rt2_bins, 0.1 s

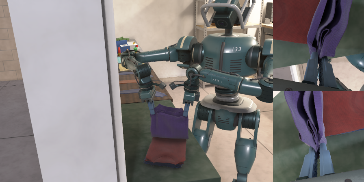R 400 -255 996, -11 15 -98, 96 25 -7, 7. L 360 -103 997, -2 -19 -98, -96 -27 7, 5. Base. Camera 1510 323 1555, -81 -48 -34, -50 87 -5

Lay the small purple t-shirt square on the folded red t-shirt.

0 133 129 125 128 129 128 245 132 129 124 128 130 128 255 128 128 128
